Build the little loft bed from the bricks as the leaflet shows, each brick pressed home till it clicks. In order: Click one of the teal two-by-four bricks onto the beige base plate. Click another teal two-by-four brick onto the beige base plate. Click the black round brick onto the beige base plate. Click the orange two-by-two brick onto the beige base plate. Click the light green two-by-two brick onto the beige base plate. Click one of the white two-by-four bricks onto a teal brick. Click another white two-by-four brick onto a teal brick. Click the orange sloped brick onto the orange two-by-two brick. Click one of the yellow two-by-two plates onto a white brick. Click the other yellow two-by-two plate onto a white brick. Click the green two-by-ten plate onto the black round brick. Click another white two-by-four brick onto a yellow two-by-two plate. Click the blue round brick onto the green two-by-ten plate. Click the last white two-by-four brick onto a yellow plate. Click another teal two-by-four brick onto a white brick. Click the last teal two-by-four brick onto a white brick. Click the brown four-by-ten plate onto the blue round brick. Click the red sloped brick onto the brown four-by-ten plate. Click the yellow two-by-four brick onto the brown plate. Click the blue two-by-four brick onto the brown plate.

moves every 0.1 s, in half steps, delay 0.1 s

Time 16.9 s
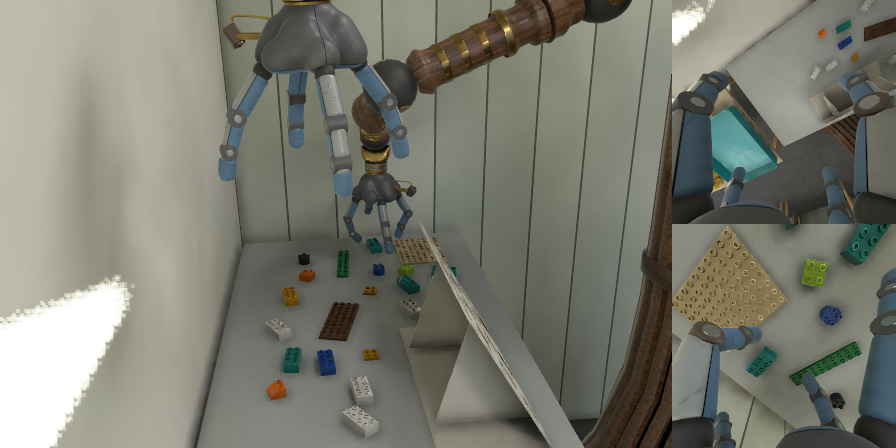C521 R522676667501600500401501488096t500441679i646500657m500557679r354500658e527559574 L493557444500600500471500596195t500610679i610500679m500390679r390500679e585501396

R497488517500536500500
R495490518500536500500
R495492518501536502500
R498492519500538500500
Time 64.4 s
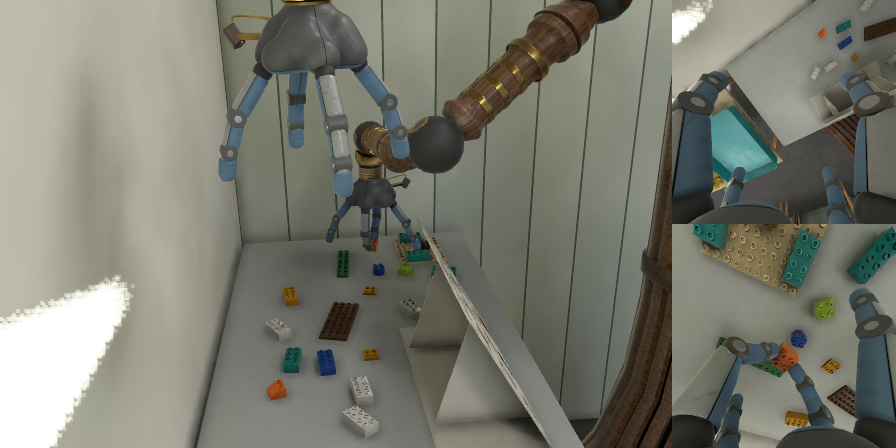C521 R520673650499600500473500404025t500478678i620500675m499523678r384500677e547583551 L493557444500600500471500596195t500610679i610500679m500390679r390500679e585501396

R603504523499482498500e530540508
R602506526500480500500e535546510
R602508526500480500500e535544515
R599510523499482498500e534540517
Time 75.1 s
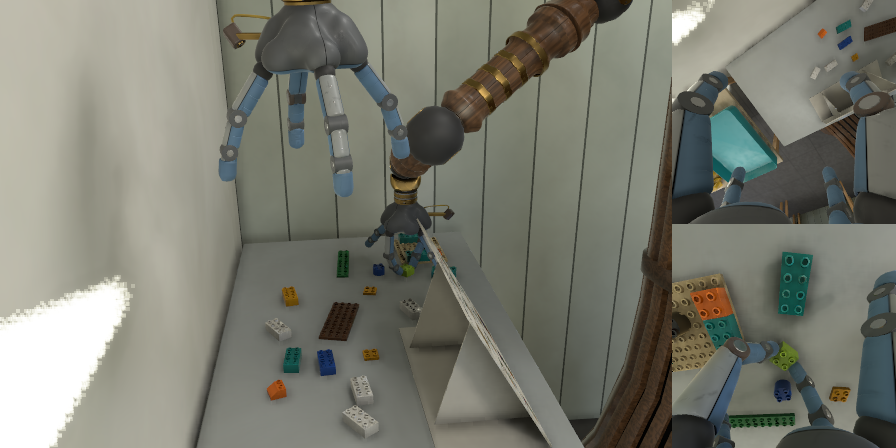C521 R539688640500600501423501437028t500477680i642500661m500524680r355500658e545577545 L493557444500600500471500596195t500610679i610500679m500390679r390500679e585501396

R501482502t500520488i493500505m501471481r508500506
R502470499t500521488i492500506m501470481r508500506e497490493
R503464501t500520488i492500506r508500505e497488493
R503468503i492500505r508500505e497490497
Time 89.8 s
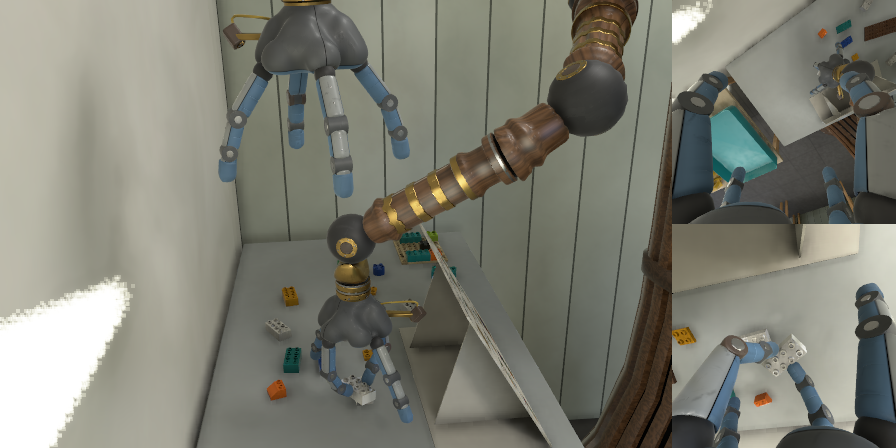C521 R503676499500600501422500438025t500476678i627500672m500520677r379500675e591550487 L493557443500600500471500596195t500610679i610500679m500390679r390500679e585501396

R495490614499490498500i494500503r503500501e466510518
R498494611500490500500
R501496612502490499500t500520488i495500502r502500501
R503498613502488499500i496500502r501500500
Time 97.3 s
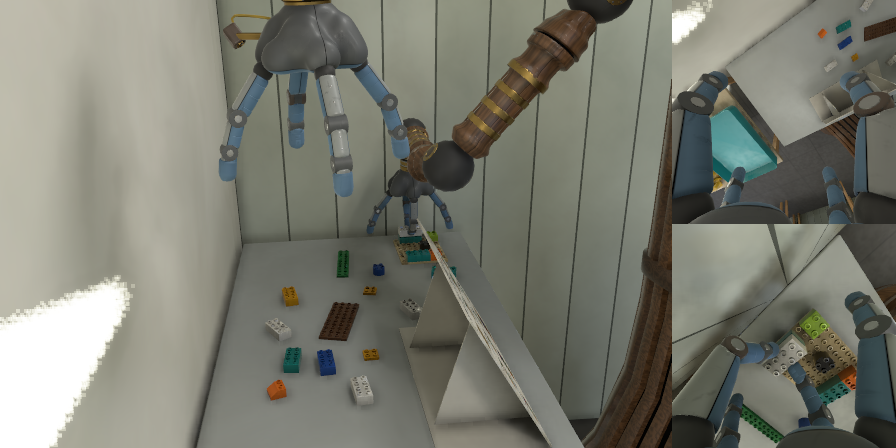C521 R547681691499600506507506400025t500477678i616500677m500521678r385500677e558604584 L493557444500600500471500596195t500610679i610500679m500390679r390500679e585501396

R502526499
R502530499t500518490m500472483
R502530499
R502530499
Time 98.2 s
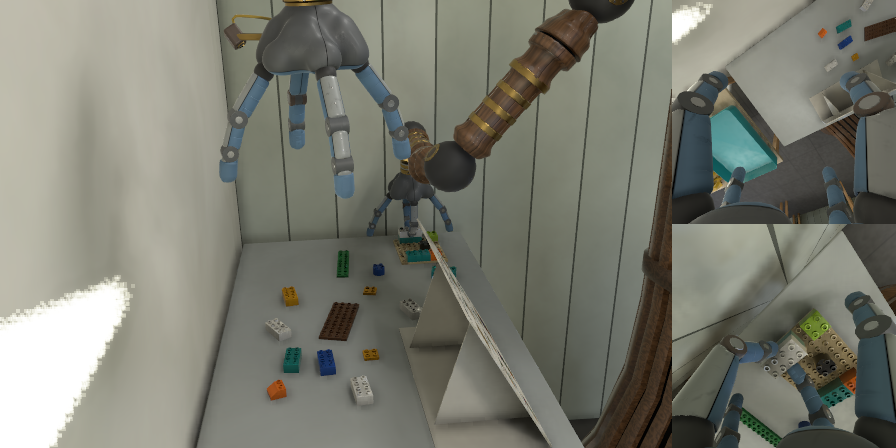C521 R547683690499600506507506400025t500475678i616500677m500519675r385500677e558604584 L493557443500600500471500596195t500610679i610500679m500390679r390500679e585502396

R501504502m500501500
R501502502t500499500m500501500
R503490501t500499499m500501499
R503480501497500499500t500498499m500502499
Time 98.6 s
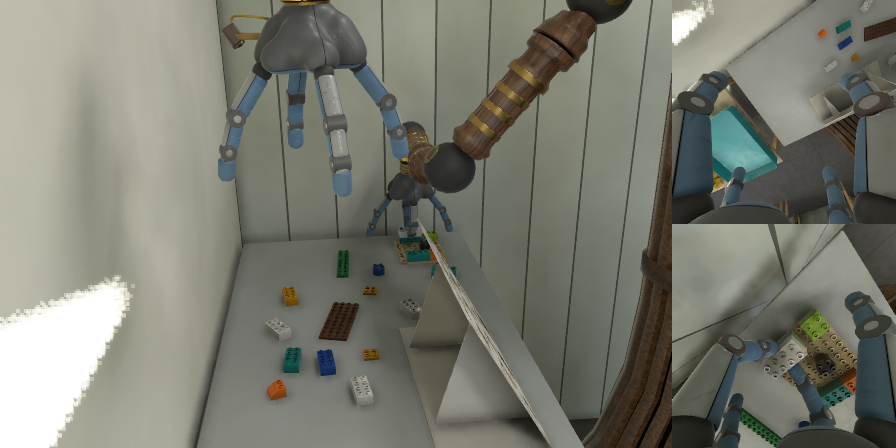C521 R547683691499600505507505400030t500473678i616500677m500522676r385500677e559605584 L493557444500600500471500596195t500610679i610500679m500390679r390500679e585502396

R502470499496500500500t500495500i513500494m500508501r487500494
R501466497i517500491m500509503r483500491
R502472495497500499500t500497501i517500490m500508503r483500490
R500478485496502500500i514500490r484500489
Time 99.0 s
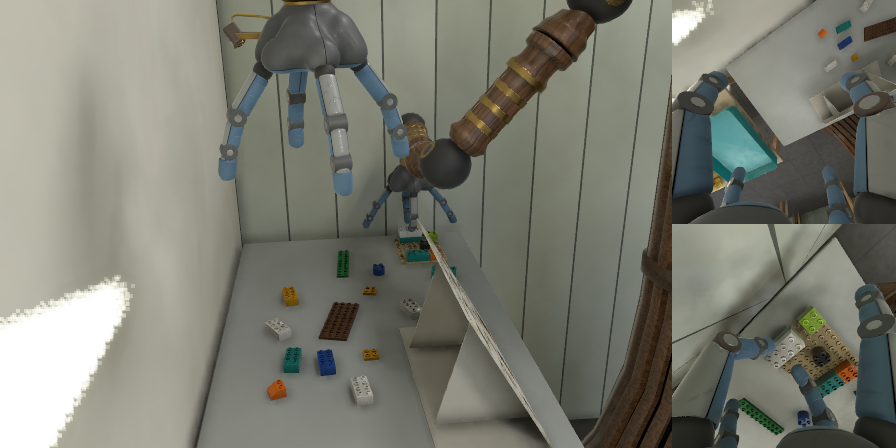C521 R547677690499600503507503400042t500468678i629500671m500529678r372500671e556603585 L493556444500600500471500596195t500610679i610500679m500390679r390500679e585501396

R493478461496506500500i513500490r487500490
R486478432497508499500i510500492r490500492
R480484404497512499500i506500495e503492411
R472490385497516499500e506486394
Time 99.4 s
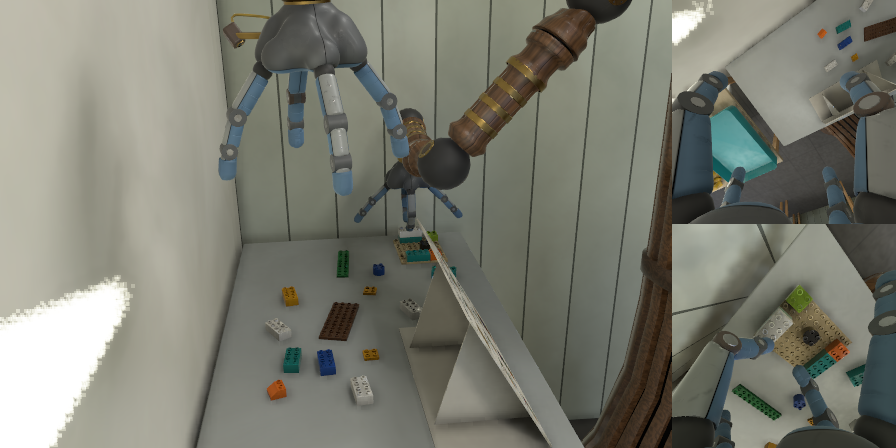C521 R544673680499600501502501400045t500467679i644500659m500532678r356500659e555600578 L493556444500600500471500596195t500610679i610500679m500390679r390500679e585501396

R464496378499520498500e505474390
R460500380499520498500i501500499r499500499e505466390
R457502381497522499500e503460397
R452502386498524501500e505454405
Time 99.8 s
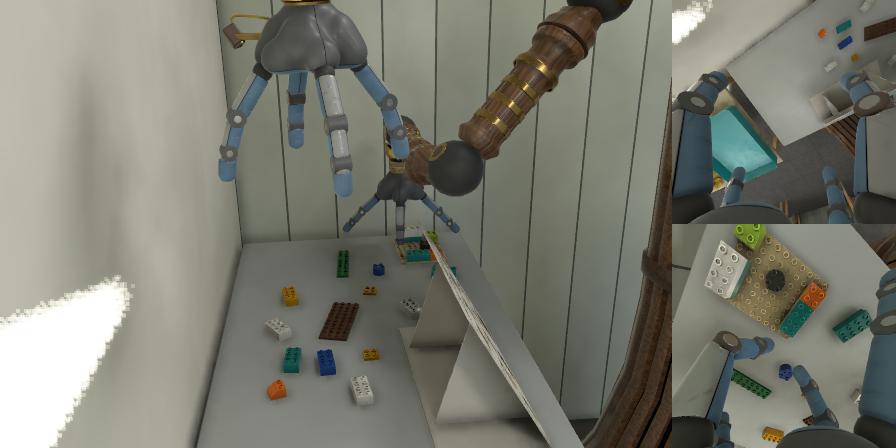C521 R536672653500600501487501401045t500467679i645500658m500532678r355500658e556596554 L493557443500600500471500596195t500610679i610500679m500390679r390500679e585501396

R448502387498526501500e506450412
R446502386497528499500e506448418
R445502389499528498500
R445502389499528498500
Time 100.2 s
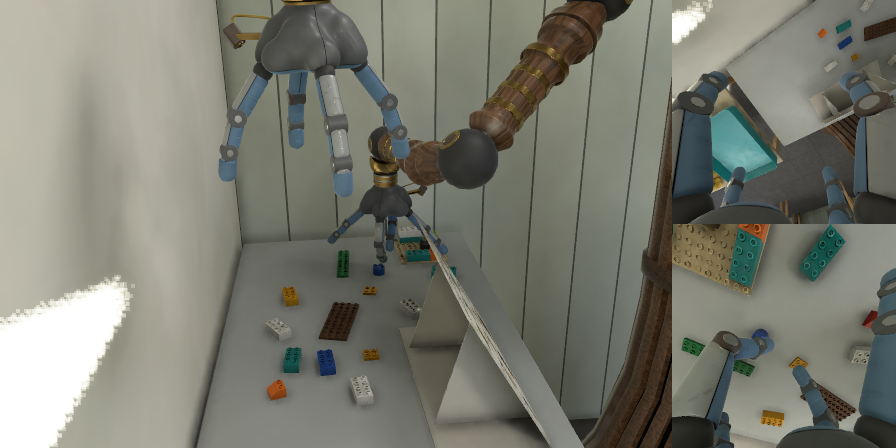C521 R524673628500600501466500406045t500467679i646500658m500532678r354500657e558585534 L493557444500600500471500596195t500610679i610500679m500390679r390500679e585501396

R446502388498530501500
R448502387498530501500e515450441
R453502387500532500500e521454444
R458502385500532500500e521454446
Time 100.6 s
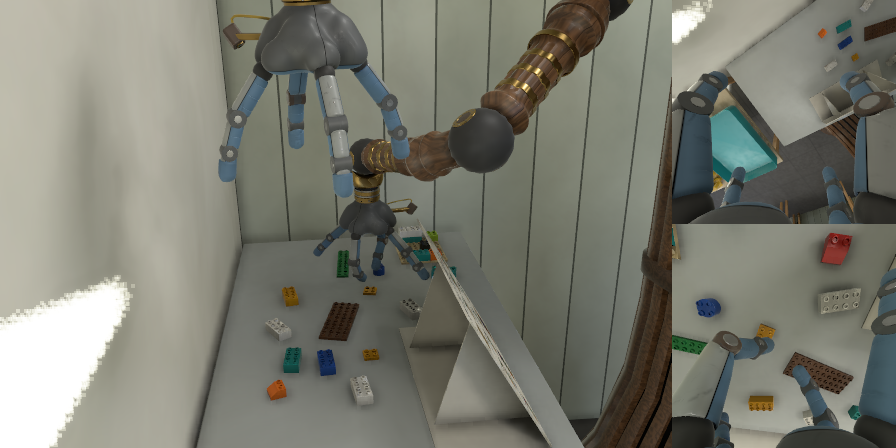C521 R512674603500600501445500416045t500467679i646500658m500532678r354500657e561573518 L493557443500600500471500596195t500610679i610500679m500390679r390500679e585501396

R465502382500532500500e523454450
R472502381500530500500e525456453
R478502380498530501500e526458457
R484504380498532501500e530464460
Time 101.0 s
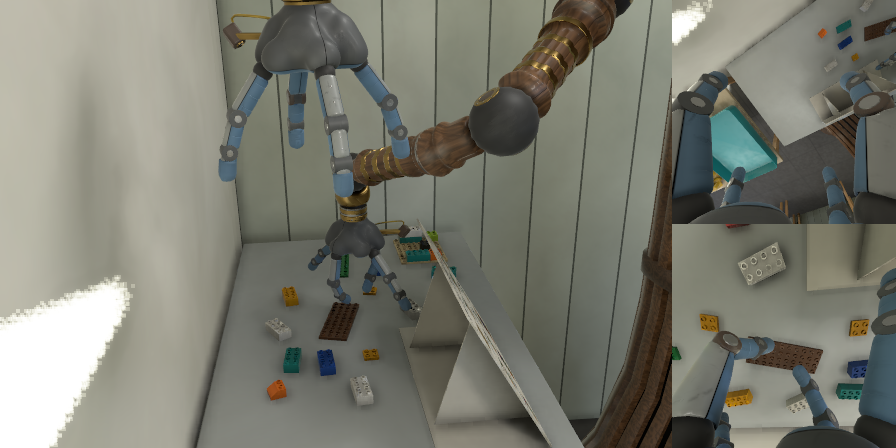C521 R505674577500600501427501432045t500467679i646500658m500532678r354500657e567562506 L493557443500600500471500596195t500610679i610500679m500390679r390500679e585501396

R488504378498532501500e533466461
R494502377500530500500e532468465
R499502377499530498500e534472469
R503504378498532501500e533476472
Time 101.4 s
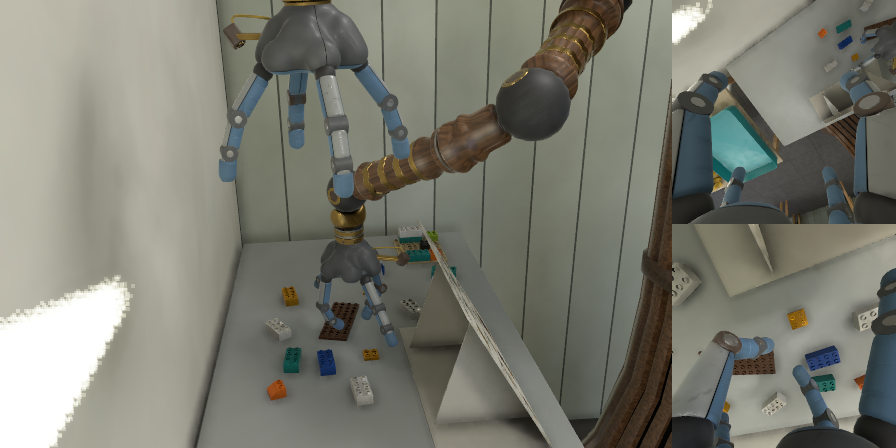C521 R502675549500600501412501452045t500467679i646500658m500532678r354500657e575554497 L493557443500600500471500596195t500610679i610500679m500390679r390500679e585501396

R507506380498532501500e532478474
R509504381500530500500e532486479
R511508389500528500500e528494485
R512514406498524501500e522502490
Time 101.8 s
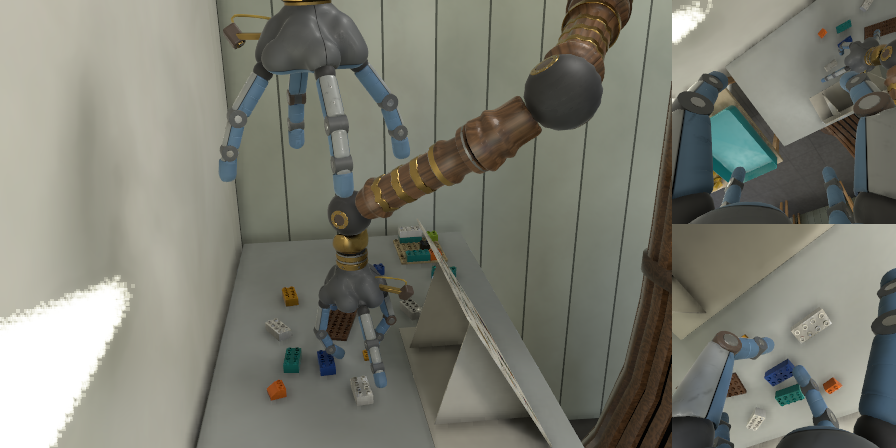C521 R504677522500600501403500474045t500467679i646500658m500532678r354500657e584549490 L493557443500600500471500596195t500610679i610500679m500390679r390500679e585501396

R510512445498514501500
R504506480498506501500
R500502500
hold
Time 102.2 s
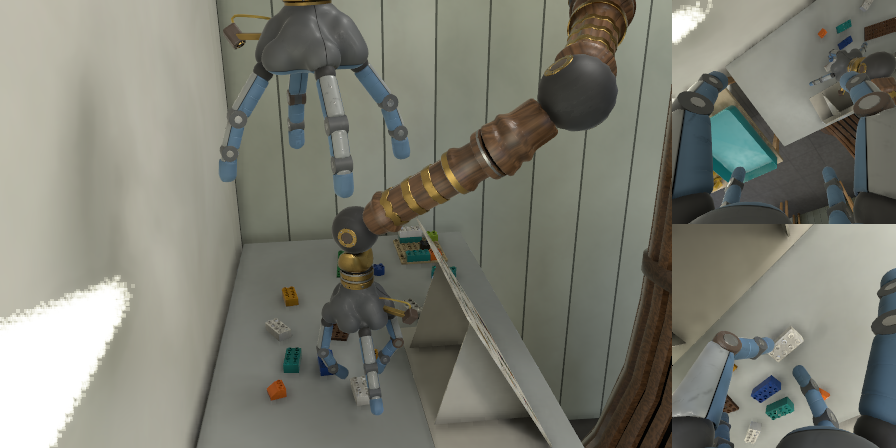C521 R505679511500600501401500484045t500467679i646500658m500532678r354500657e588549488 L493557443500600500471500596195t500610679i610500679m500390679r390500679e585501396

R502500504
hold
hold
hold
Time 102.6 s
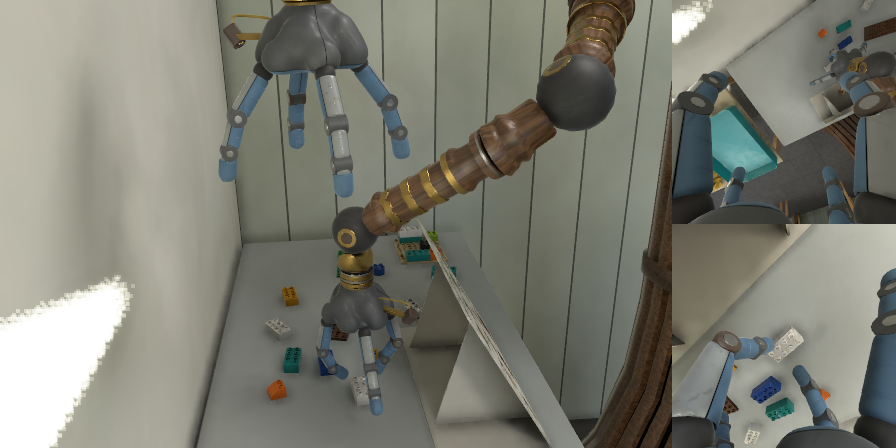C521 R505679511500600501401500484045t500467679i646500658m500532678r354500657e588549488 L493557443500600500471500596195t500610679i610500679m500390679r390500679e585501396

R501500502
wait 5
R502498504
hold
R502498504
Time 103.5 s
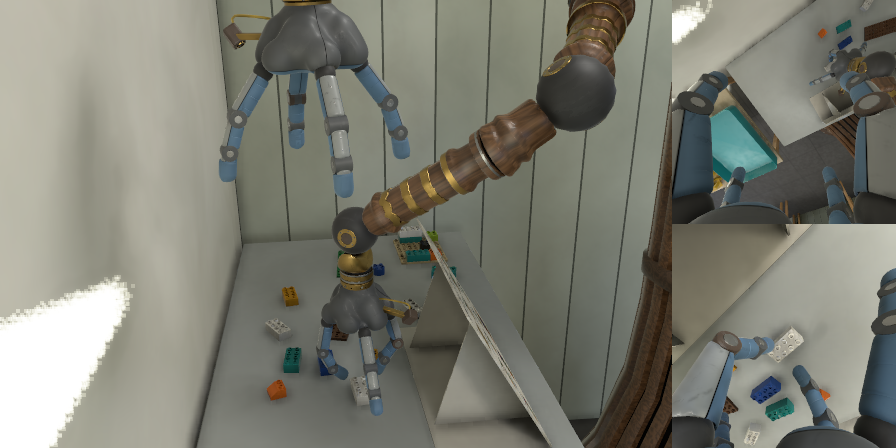C521 R505679511500600501401500484045t500467679i646500658m500532678r354500657e588549488 L493557443500600500471500596195t500610679i610500679m500390679r390500679e585501396

hold
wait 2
Re507528506
Re523550507
Re527558510
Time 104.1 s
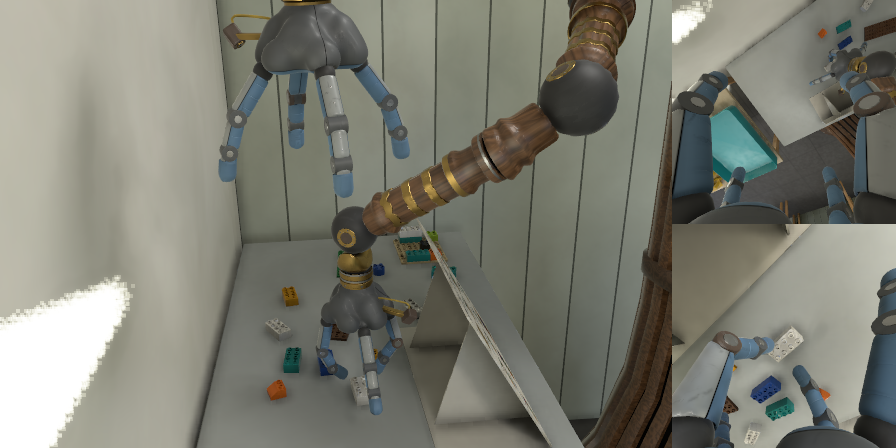C521 R505679511500600501401500484045t500467679i646500658m500532678r354500657e589551488 L493557443500600500471500596195t500610679i610500679m500390679r390500679e585501396

Re526558512
Re523558516
Re522558519
Re520556519
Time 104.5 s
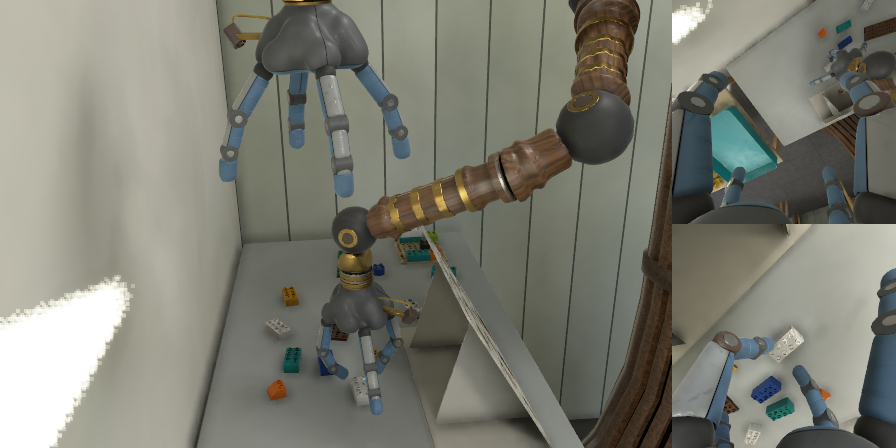C521 R505679511500600501401500484045t500467679i646500658m500532678r354500657e597562490 L493557443500600500471500596195t500610679i610500679m500390679r390500679e585501396

Re517556523
Re516556526
Re513556529
Re506538522
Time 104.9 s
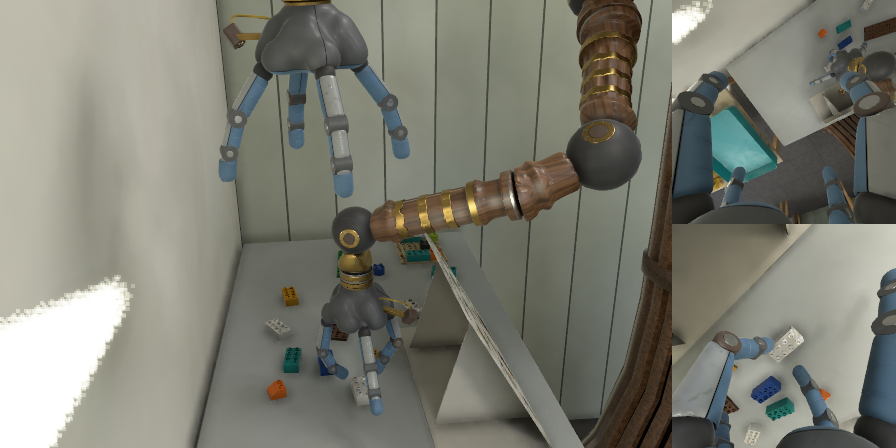C521 R505679511500600501401500484045t500467679i646500658m500532678r354500657e603574494 L493557443500600500471500596195t500610679i610500679m500390679r390500679e585501396

hold
hold
R501504502
R502510499
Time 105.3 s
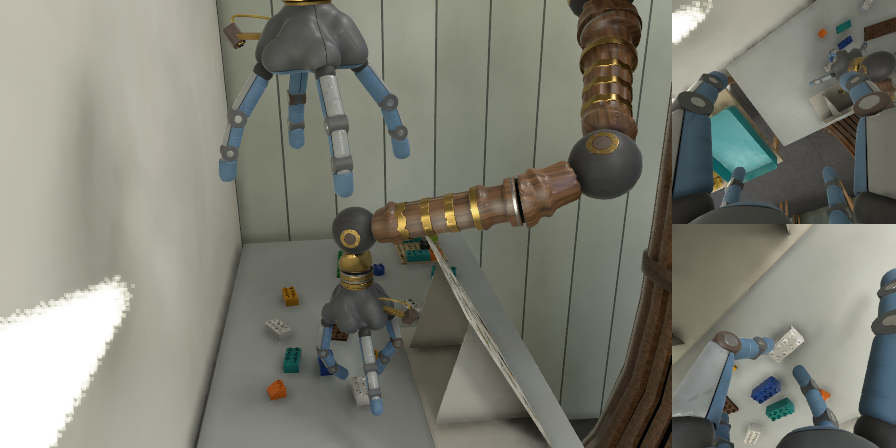C521 R505680511500600501401500484045t500467679i646500658m500532678r354500657e604579496 L493557443500600500471500596195t500610679i610500679m500390679r390500679e585501396

R504516498
R504522500
R503524501
R501522502
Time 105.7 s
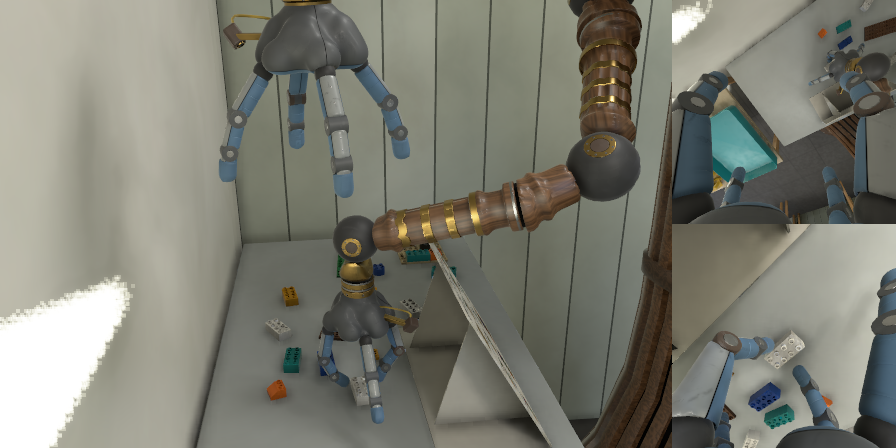C521 R505684511500600501401500484045t500467679i646500658m500532678r354500657e604580497 L493557443500600500471500596195t500610679i610500679m500390679r390500679e585501396

R501516502
R502510504
R502504504
hold
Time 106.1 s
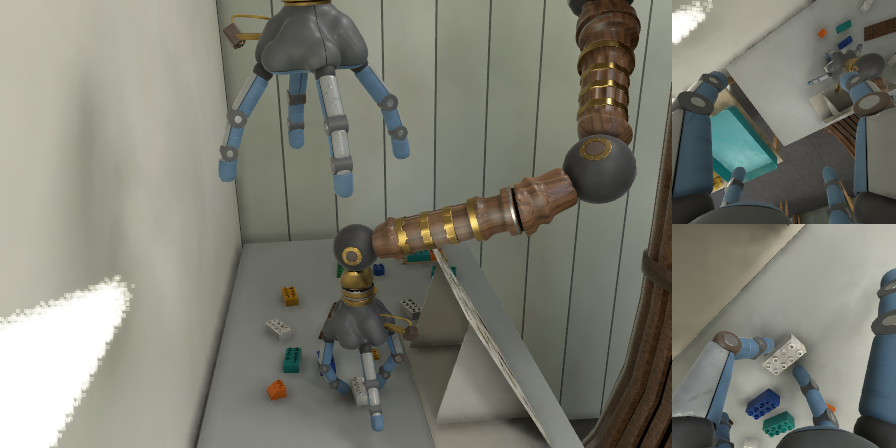C521 R505687511500600501401500484045t500467679i646500658m500532678r354500657e603581498 L493557443500600500471500596195t500610679i610500679m500390679r390500679e585501396

hold
R501500502t500505500m500496500
R501502502
Rt500505500m500496500e493508508
Rt500505500m500495500
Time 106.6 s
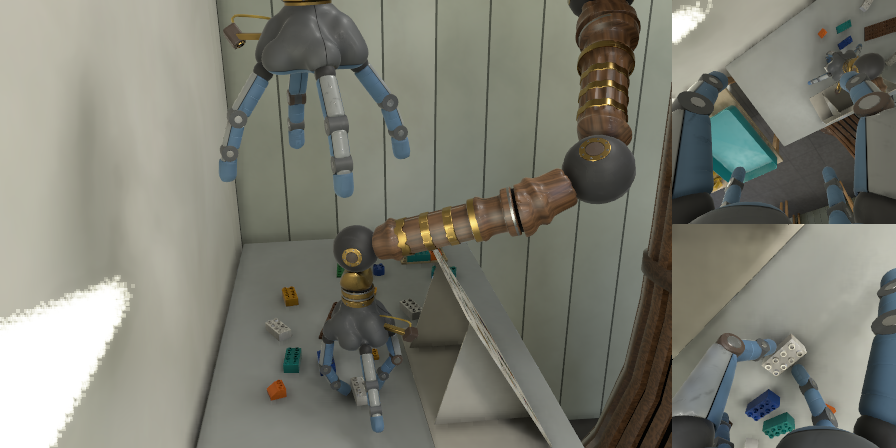C521 R505688511500600501401500484038t500472679i646500658m500529679r354500657e603582499 L493557443500600500471500596195t500610679i610500679m500390679r390500679e585501396

R503498501t500505500
Rt500505500m500495500
Rt500505500m500495500
R501496502t500504498i499500501m500494497r501500501
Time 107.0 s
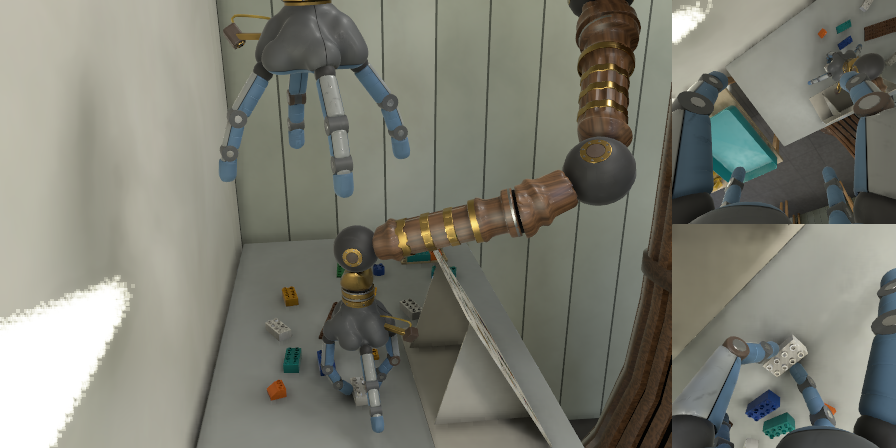C521 R505688511500600501401500484029t500477679i646500658m500525679r354500657e604582499 L493557443500600500471500596195t500610679i610500679m500390679r390500679e585501396

R501490502t500511493i494500505m500483490r505500505
R501480502t500518488i493500506m500473482r508500506
R501466502t500520488i492500506m500472482r508500506
R501456506500498500500i492500506r508500506
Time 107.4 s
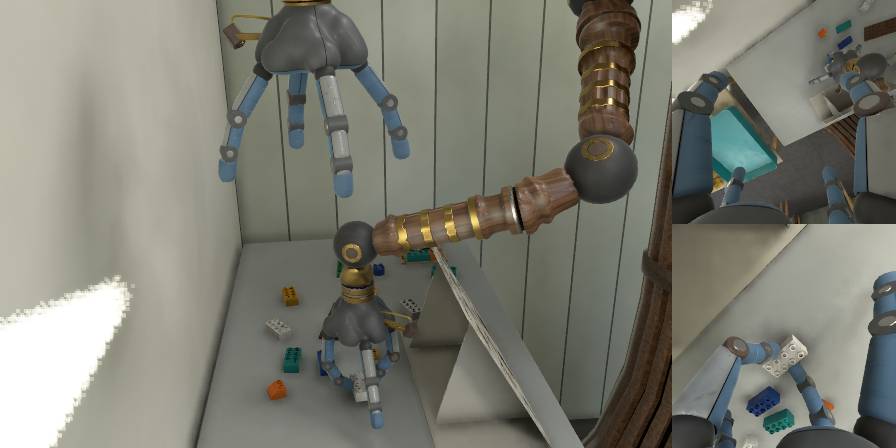C521 R505685511500600500401500484025t500478678i640500662m501523678r361500663e604581498 L493557443500600500471500596195t500610679i610500679m500390679r390500679e585501396

R499450518500494500500i492500506m499473484r508500505
R498444534499490498500i492500505r508500505e492492497
R494436564499482498500i492500505r508500505e486498502
R492430592502476499500i492500505r508500505e477502508
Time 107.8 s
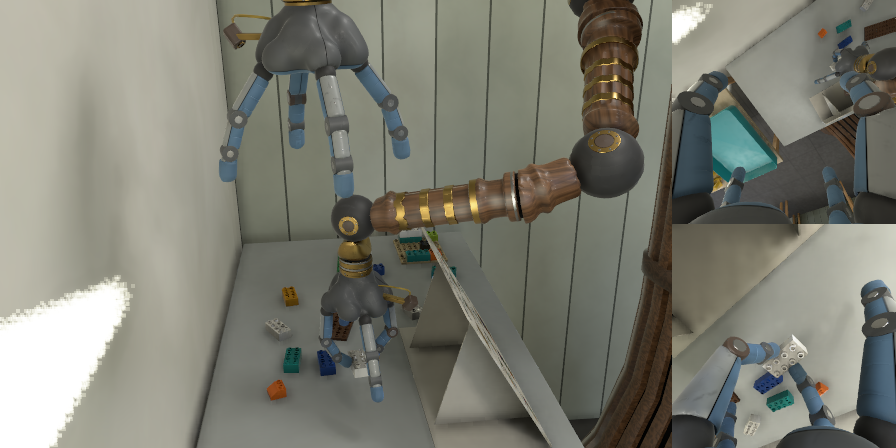C521 R505673516500600500403500477025t500478678i630500669m500523678r370500669e605578496 L493557443500600500471500596195t500610679i610500679m500390679r390500679e585501396

R491432605500472500500i492500505r508500505e471506513
R496440612500470500500i491500505r509500504e465512520
R501448616502468499500i494500503r508500504e462520526
R505454617502468499500e460524534
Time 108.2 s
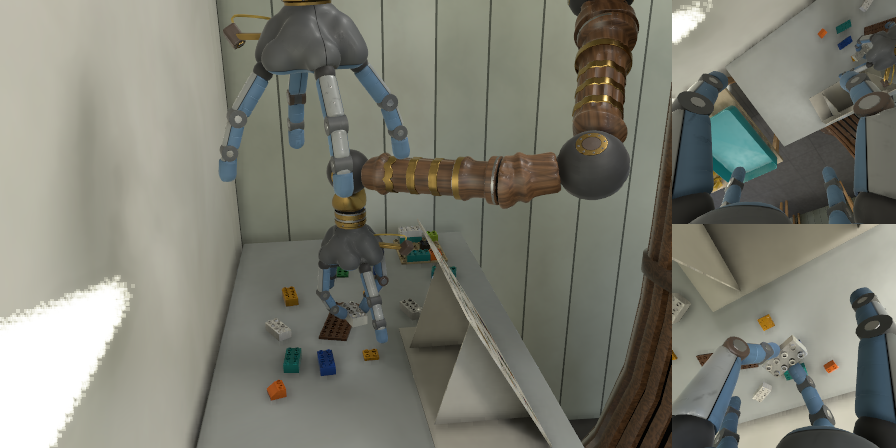C521 R503659539499600500410499456025t500478678i620500675m500523678r381500675e600580498 L493557443500600500471500596195t500610679i610500679m500390679r390500679e585501396

R511462620500468500500i497500501m500473484e460530538
R518470621499468498500e461534544
R525480623502466499500e465540549
R530486623502466499500e461522540
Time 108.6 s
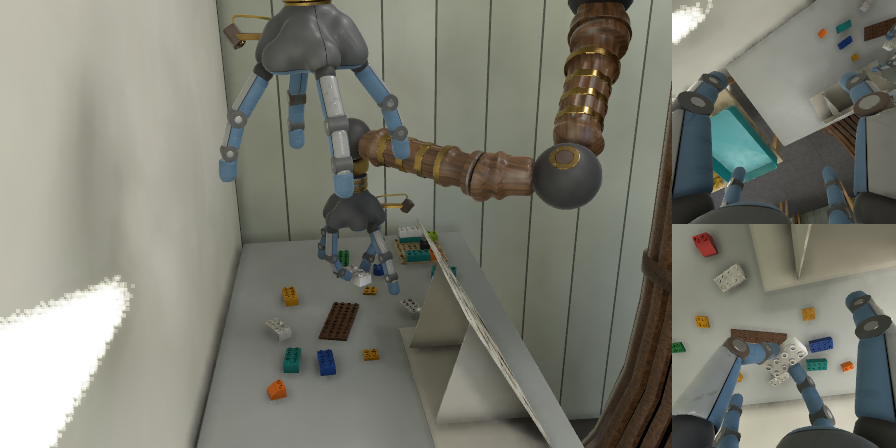C521 R506651565500600500424500435025t500478678i616500677m500523678r384500677e593586506 L493557443500600500471500596195t500610679i610500679m500390679r390500679e585501396

R538496621500468500500e458510533
R543504619500468500500e453498526
R549514616502468499500e461512535
R552520613502468499500e460512538
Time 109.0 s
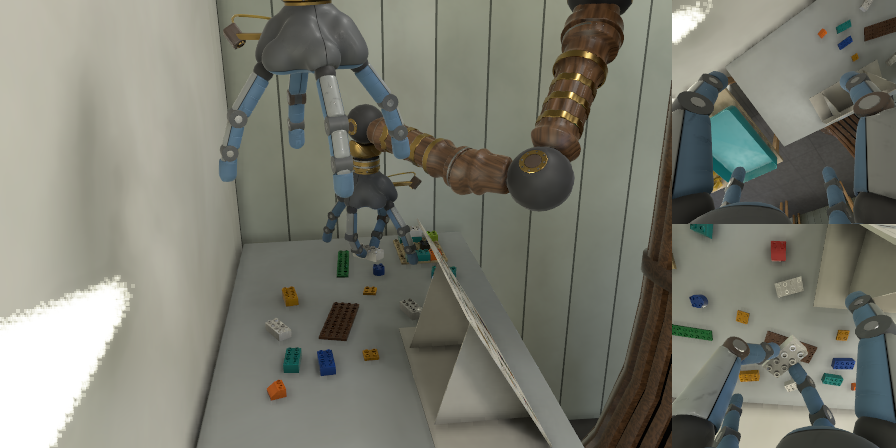C521 R514651591499600500443499418025t500478678i616500677m500523678r384500677e585589513 L493557443500600500471500596195t500610679i610500679m500390679r390500679e585501396

R555526611502470499500e468520545
R556530608502470499500e464516545
R558534608500470500500e470524554
R559532605500470500500e464518556
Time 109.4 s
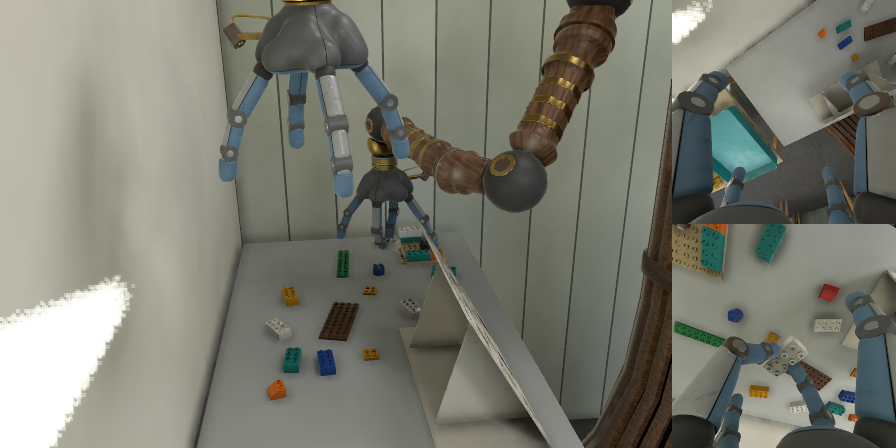C521 R526657615500600500464500407025t500478678i616500677m500523678r384500677e577593523 L493557443500600500471500596195t500610679i610500679m500390679r390500679e585501396

R558532608503470501500e461514560
R557532606503470501500e461516564
R557532606502470499500e468522574
R556534604502470499500e472522579
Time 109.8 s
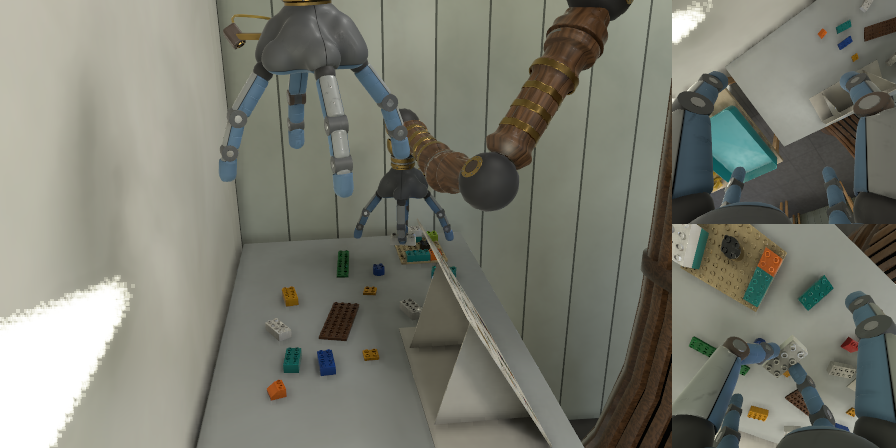C521 R538665638500600500487500401025t500478678i616500677m500523678r384500677e569598537 L493557443500600500471500596195t500610679i610500679m500390679r390500679e585502396

R551538597501472502500e485526577
R545540585501476502500e480514566
R529530553503486501500e483502539
R512518521503494501500e494500511
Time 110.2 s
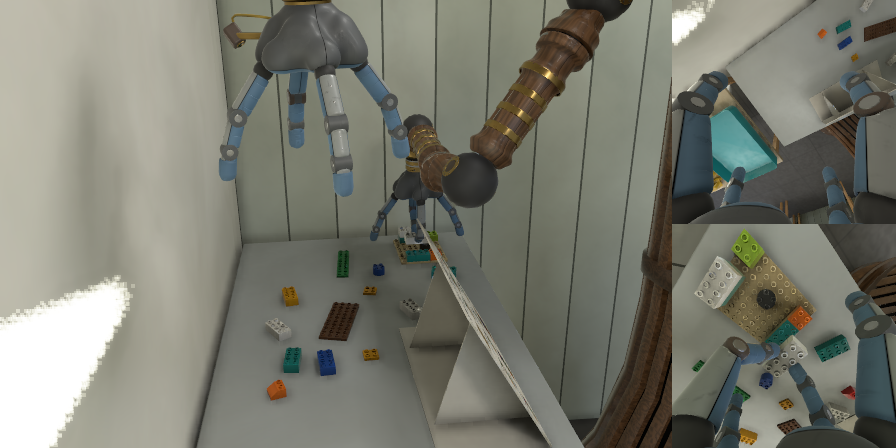C521 R549673658500600499506499400025t500478678i616500677m500523678r384500677e564602555 L493556444500600500471500596195t500610679i610500679m500390679r390500679e585501396

R502514504e504502498
R500516500
R501516497
R502514499
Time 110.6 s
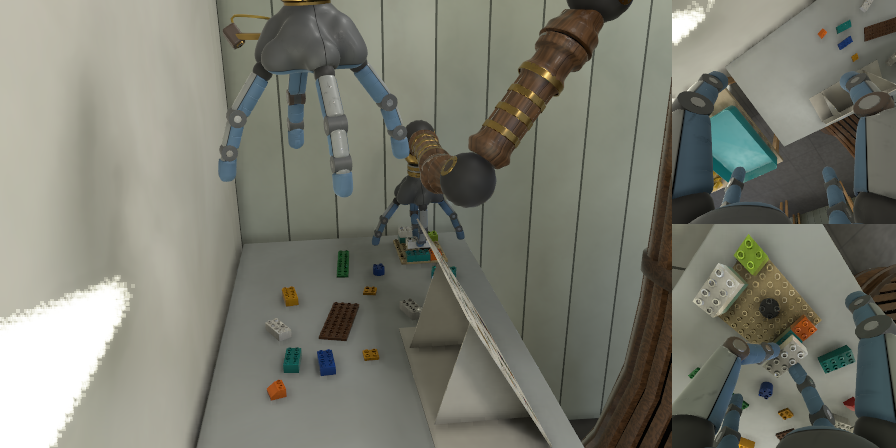C521 R549677660499600500508500400025t500478678i616500677m500523678r384500677e563603557 L493557443500600500471500596195t500610679i610500679m500390679r390500679e585501396

R502510499
R502504499
hold
hold
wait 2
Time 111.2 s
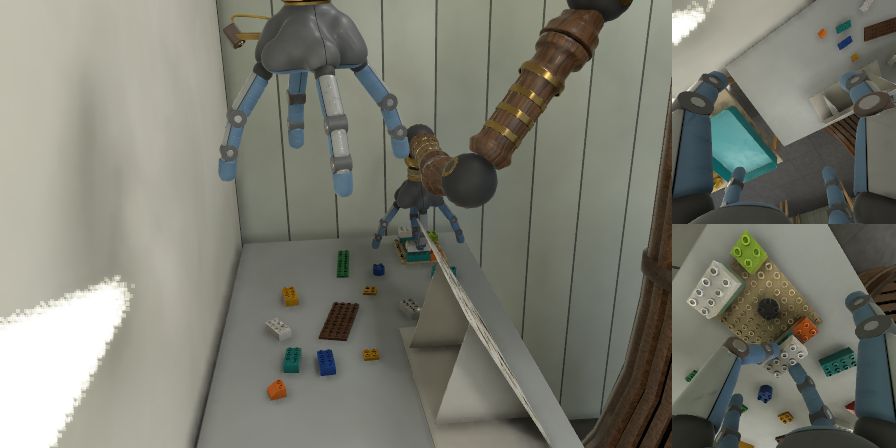C521 R549679659499600500508500400025t500478678i616500677m500523678r384500677e564603557 L493557444500600500471500596195t500610679i610500679m500390679r390500679e585501396

hold
R502500499
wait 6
R501502502
R499504503500502500500
R501506502
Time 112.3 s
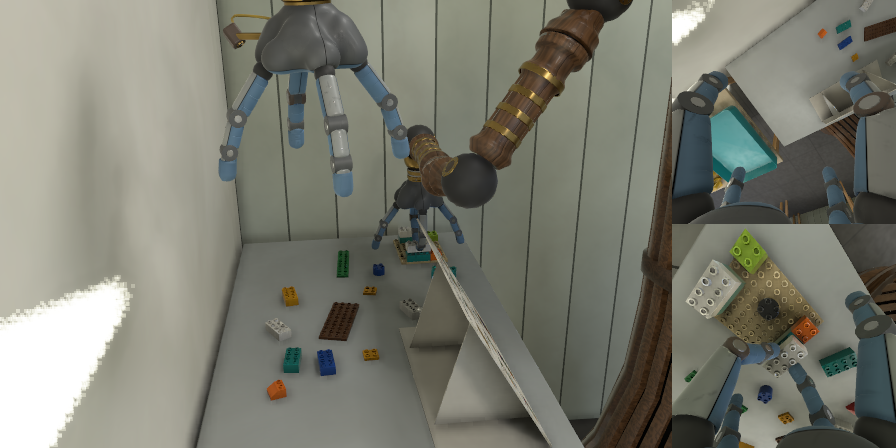C521 R549680659499600500508500400025t500478678i616500677m500523678r384500677e564603557 L493557444500600500471500596195t500610679i610500679m500390679r390500679e585501396

R502506499
R502506499
R500504500
R503504501
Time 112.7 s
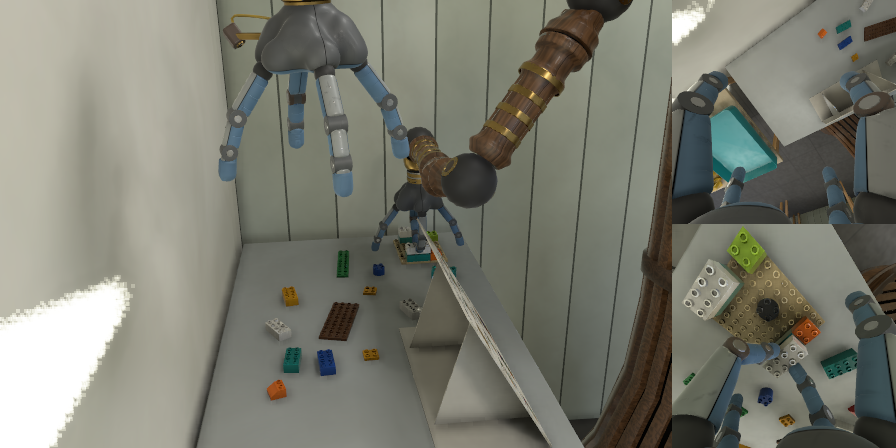C521 R549681659499600500507500400025t500478678i616500677m500523678r384500677e564603557 L493557444500600500471500596195t500610679i610500679m500390679r390500679e585501396

hold
R501504502
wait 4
R503502501
R503498501
R501498502
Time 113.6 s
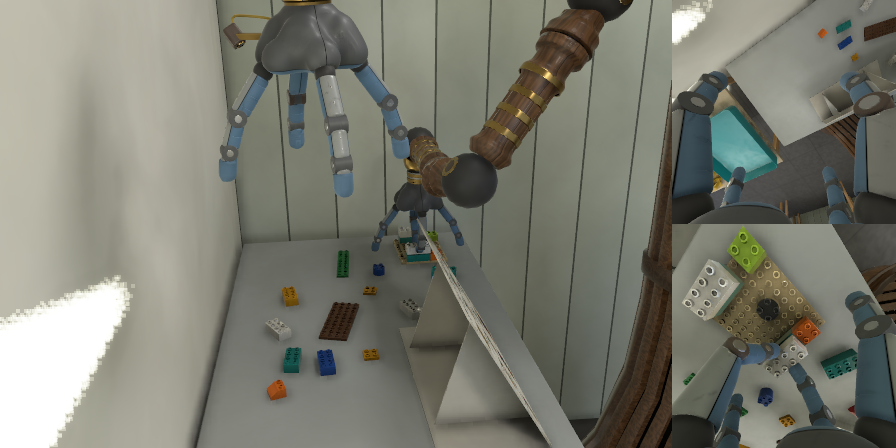C521 R549681659499600500507500400025t500479678i616500677m500523678r384500677e564603557 L493557443500600500471500596195t500610679i610500679m500390679r390500679e585501396

R502498504
R503500503
R503502501
R502504499
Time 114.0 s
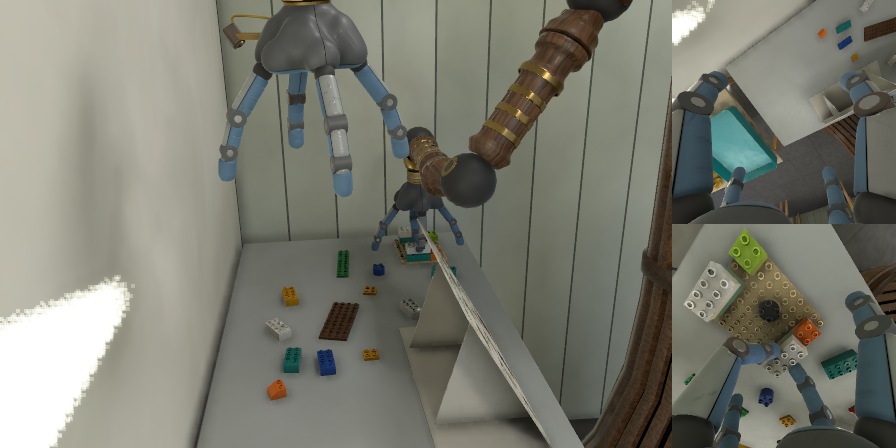C521 R549681660499600500507500400025t500478678i616500677m500523678r384500677e563603558 L493557444500600500471500596195t500610679i610500679m500390679r390500679e585501396

hold
R502504499
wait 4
R502508499
R502514499
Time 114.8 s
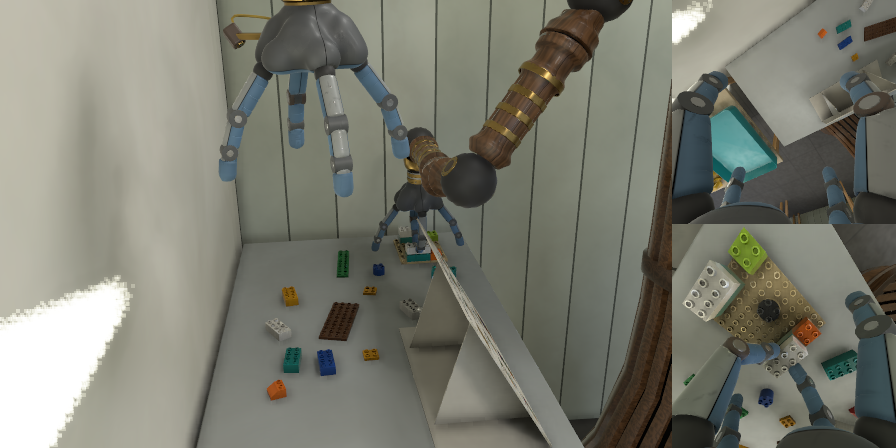C521 R549681660499600500507500400025t500479678i616500677m500523678r384500677e564603558 L493557444500600500471500596195t500610679i610500679m500390679r390500679e585501396

R502520499
R502526499e509508500
R502530499e512510501
R502530499
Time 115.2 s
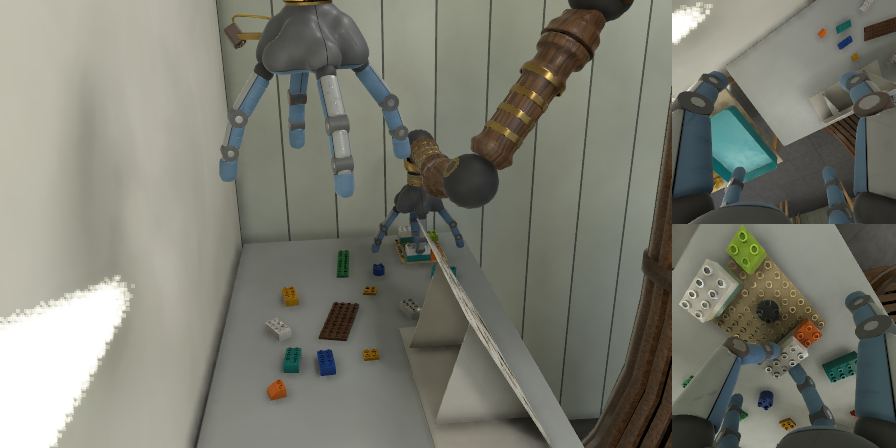C521 R549683660499600501507501400025t500479677i616500677m500523677r384500677e564604558 L493557443500600500471500596195t500610679i610500679m500390679r390500679e585501396

hold
hold
hold
R501512502t500510495m500486493
R501504502t500499500m500499500
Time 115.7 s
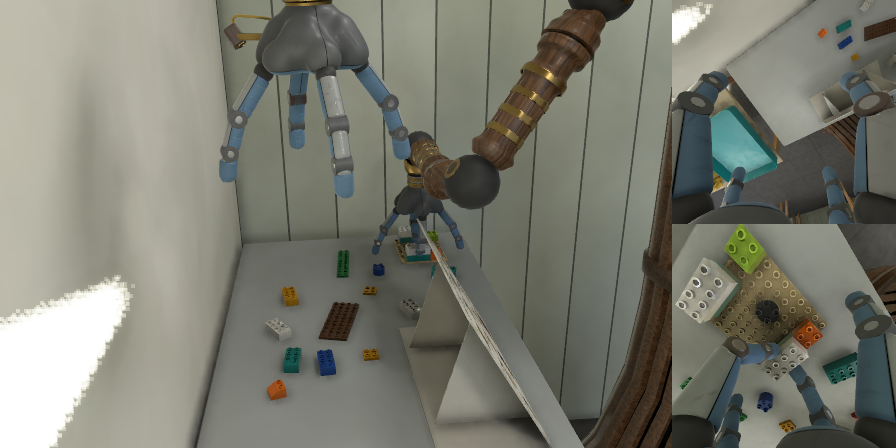C521 R549684660499600501507501400025t500478677i616500677m500522676r384500677e565604558 L493557443500600500471500596195t500610679i610500679m500390679r390500679e585502396

R500502500m500501500
R502502499t500499500
R503494501t500499500m500501500
R503482501t500498500m500502500
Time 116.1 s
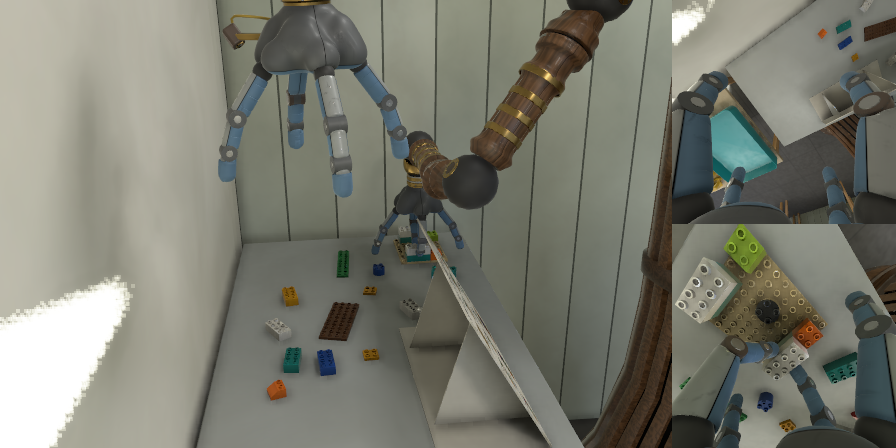C521 R549684660500600500507500400029t500476678i616500677m500525677r384500677e564604558 L493557444500600500471500596195t500610679i610500679m500390679r390500679e585502396

R502472499t500489500i512500494m500510500r488500494
R502470499t500484500i519500489m500517501r483500491
R501476497t500481501i522500486m500520502r483500490
R497484493t500484501i516500489m500517502r484500489
